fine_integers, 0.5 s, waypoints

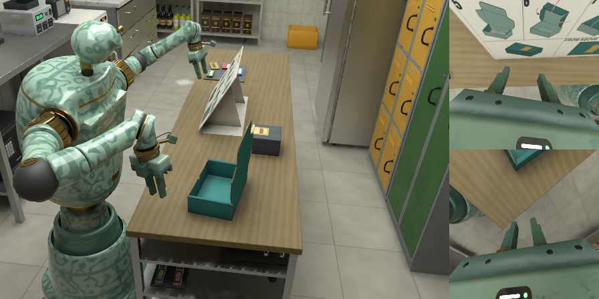R 418 -255 145, 17 0 -99, 92 -35 16, 26. L 312 662 150, 25 2 -97, -16 -99 -6, 58. Base. Camera 767 -1129 858, -16 84 -52, 98 20 4
41762,-25532,14453,24973,17334,2096,2629,31200,66224,14979,-30656,2562,-3898,5816,0,0,0

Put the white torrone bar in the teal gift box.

41767,-25444,14474,24962,17327,2082,2629,31198,66320,14904,-30673,2563,-3905,5816,-298,9543,202
